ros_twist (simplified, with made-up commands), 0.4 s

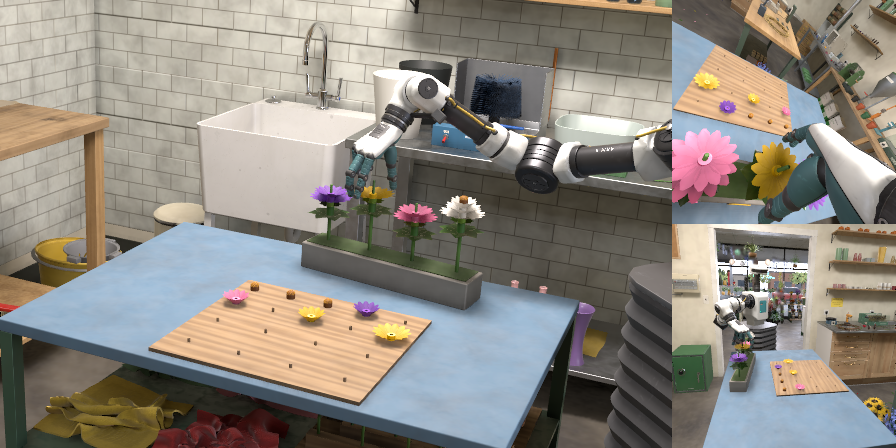R 488 -573 1105, 1 -3 -100, 93 38 0, 96, tips 16 -10 124, 24 103 125, 6 104 125, -10 39 63, -22 40 57. Base. Camera 1245 1325 1702, -32 -89 -32, -95 32 6

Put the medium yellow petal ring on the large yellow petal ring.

twist: {linear: {x: 0.012, y: 0.048, z: 0.118}, angular: {x: 0.00, y: 0.00, z: -0.05}}
gripper: {position: 0.088}
thumb: {thumb_x: -0.003, thumb_y: 0.017, thumb_z: 0.001}
index: {index_x: 0.000, index_y: -0.014, index_z: 0.001}
middle: {middle_x: 0.000, middle_y: -0.013, middle_z: 0.000}
ring: {ring_x: 0.000, ring_y: 0.001, ring_z: 0.005}
little: {little_x: 0.001, little_y: -0.001, little_z: 0.004}
cmd_vel: {linear: {x: 0.000, y: 0.000}, angular: {z: 0.000}}
